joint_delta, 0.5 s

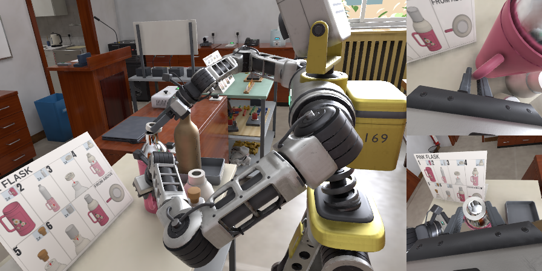R joints 97 44 -95 120 -133 66 72, 519 -96 1087, 74 21 -64, 27 -96 0, 50. L joints 53 25 -70 93 -137 58 24, 527 5 891, 46 -40 -79, -66 -76 0, 14. Torso joints 455. Base. Camera 126 748 1441, 25 -88 -40, -97 -25 -6

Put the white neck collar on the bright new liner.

R474492494482446479513490 L500500500499500500500487 B500500500
